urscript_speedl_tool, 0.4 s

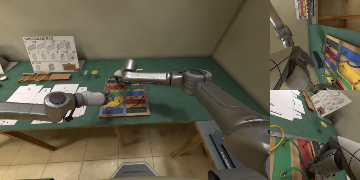R -114 569 557, 5 100 5, -80 0 60, 0, tips 18 46 135, 27 52 135, 6 49 135, -11 44 68. L -165 457 360, 9 57 82, -99 0 11, 42, tips 12 -11 130, 16 -91 132, 6 -47 80, -11 -44 71. Base. Head -2 49. Camera 628, 0 75 66, 100 0 0

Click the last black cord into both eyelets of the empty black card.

speedl(in_tool([-0.008, 0.011, 0.001, 0.00, 0.00, 0.00]), a=5) # right
rq_move(254) # right
set_thumb([0.000, 0.000, 0.000]) # right
set_index([0.000, 0.000, 0.000]) # right
set_middle([0.000, 0.000, 0.000]) # right
set_ring([0.000, 0.000, 0.000]) # right
speedl(in_tool([0.000, 0.000, 0.000, 0.00, 0.00, 0.00]), a=5) # left
rq_move(150) # left
set_thumb([0.000, 0.000, 0.000]) # left
set_index([0.000, 0.000, 0.000]) # left
set_middle([0.000, 0.000, 0.000]) # left
set_ring([0.000, 0.000, 0.000]) # left
set_base([0.000, 0.000, 0.000])
set_head([0.00, 0.00])
